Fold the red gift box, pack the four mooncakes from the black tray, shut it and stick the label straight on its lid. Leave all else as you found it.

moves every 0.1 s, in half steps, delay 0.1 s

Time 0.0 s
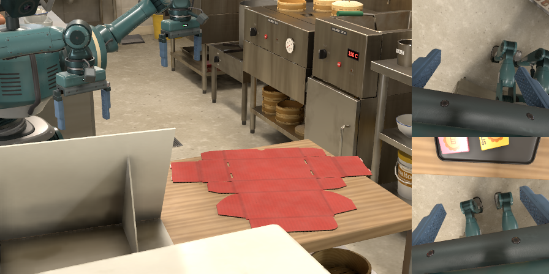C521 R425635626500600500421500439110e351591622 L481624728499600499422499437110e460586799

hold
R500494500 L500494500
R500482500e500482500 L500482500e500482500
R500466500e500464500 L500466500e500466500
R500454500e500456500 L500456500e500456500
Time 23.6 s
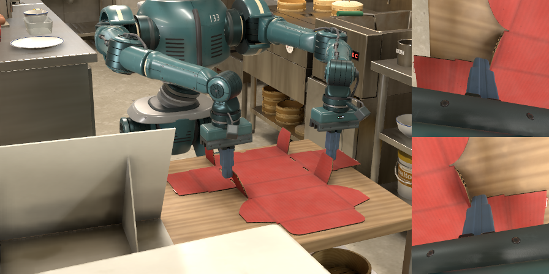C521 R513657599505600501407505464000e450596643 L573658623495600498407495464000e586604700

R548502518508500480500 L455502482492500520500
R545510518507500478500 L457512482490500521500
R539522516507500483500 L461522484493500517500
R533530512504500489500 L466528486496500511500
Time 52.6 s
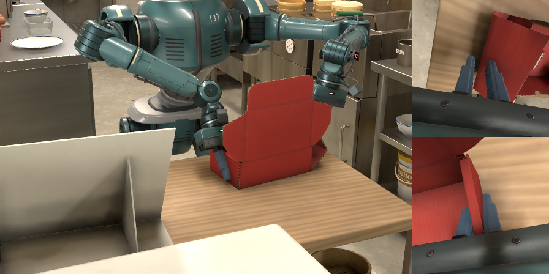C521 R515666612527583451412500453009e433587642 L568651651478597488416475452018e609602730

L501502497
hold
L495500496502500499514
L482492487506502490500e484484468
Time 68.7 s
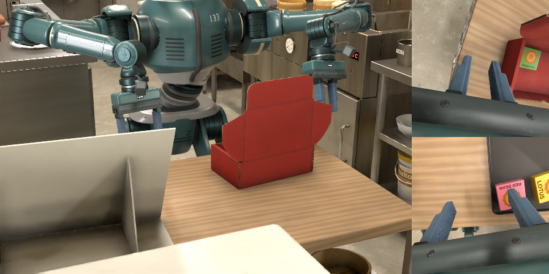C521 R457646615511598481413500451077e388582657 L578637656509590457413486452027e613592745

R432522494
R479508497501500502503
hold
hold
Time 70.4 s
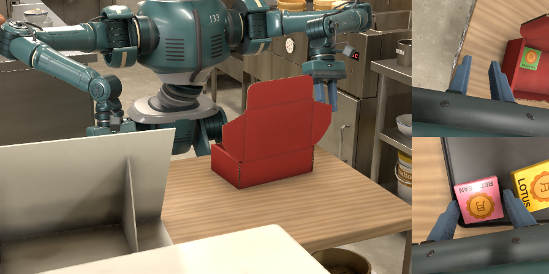C521 R445665614510598482413500450065e378592663 L578637656509590457413486452027e613592745

hold
R500500500
hold
hold
R500500500500500500496
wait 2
R503444501e496482506
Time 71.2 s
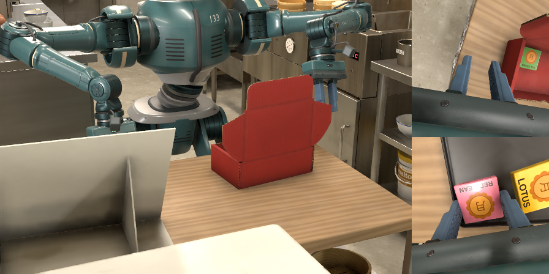C521 R445665614510598482413500450055e378592663 L578637656509590457413486452027e613592745

R511394504e495464512
R541400510
R573434516500502500500
R603462522
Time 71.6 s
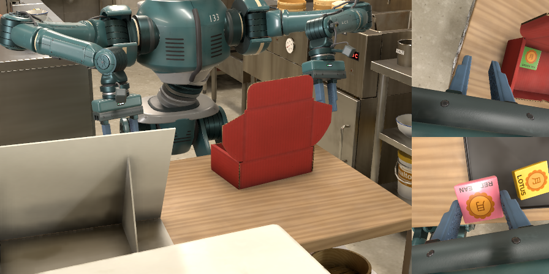C521 R452647615511598481413500451055e379586663 L578637656509590457413486452027e613592745

R623478530500502500500
R628492536e605464451
R629498538e612466459
R627500538e614472469
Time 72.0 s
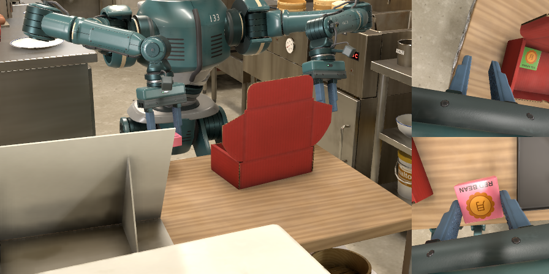C521 R479643622509598481412499452055e399578652 L578637656509590457413486452027e613592745

R625502539
R628502540499502498500
R628502540
R628502540
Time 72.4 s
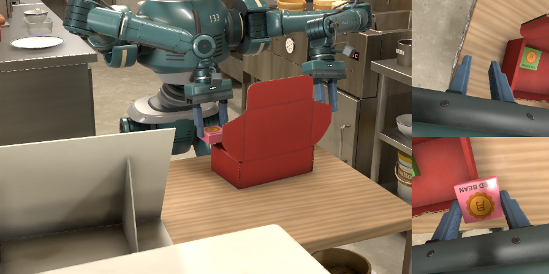C521 R507643631509598481412499453055e425573647 L578637656509590457413486452027e613592745

R628502540e626504514
R627502538e627508525
R619502536e615514531
R574500523
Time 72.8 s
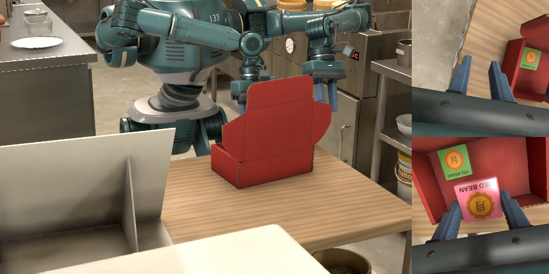C521 R532644639509598481412499453055e453575649 L578637656509590457413486452027e613592745

R523498506
hold
hold
hold
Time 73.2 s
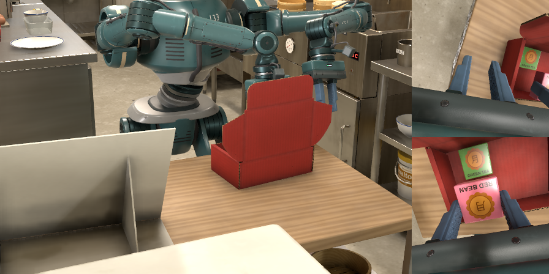C521 R541644642510598481412500453055e462576652 L578637656509590457413486452027e613592745

hold
R499500498
R501500497
hold
hold
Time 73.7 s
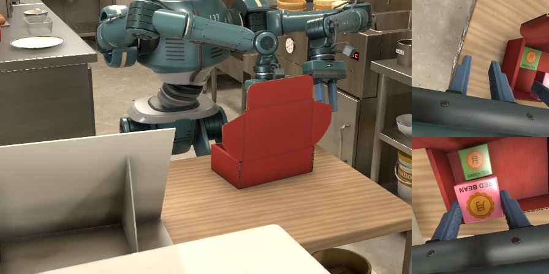C521 R541644641510598481412500453055e462576652 L578637656509590457413486452027e613592745

hold
R496538506
R493576513
R494584510
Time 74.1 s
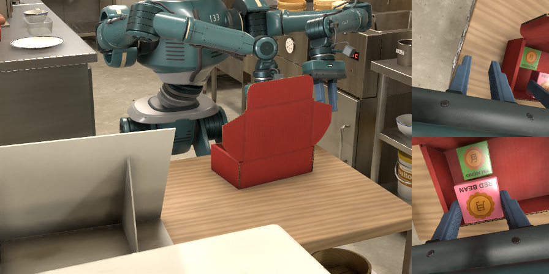C521 R541650642510598481412500453055e462578652 L578637656509590457413486452027e613592745

R498574501
R503554496
R504532494500500500510
R502514495
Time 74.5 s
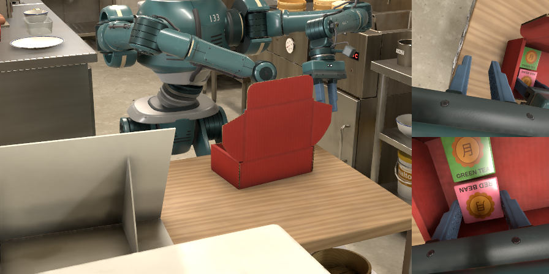C521 R541664642510598481412500453055e464586650 L578638656509590457413486452027e613592745

hold
hold
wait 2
R500444500
R496392497
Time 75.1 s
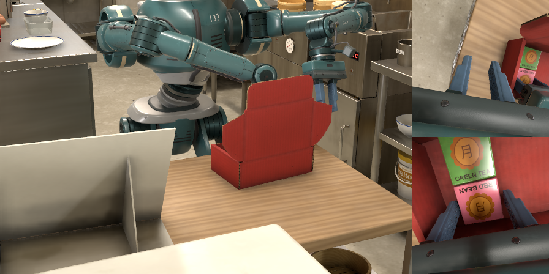C521 R541665642510598481412500453065e465587650 L578637656509590457413486452027e613592745

R480388492
R459418485501500502503e452452498
R425452471e424464487
R395484461500498500503e397480478
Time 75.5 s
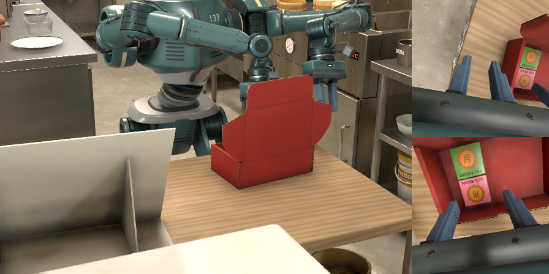C521 R536644640510598481412500453067e457575650 L578638656509590457413486452027e613592745

R382496457e384490480
R382498457501498502500e385498489
R382500457501498502500e386504497
R382498457501498502504e386508506
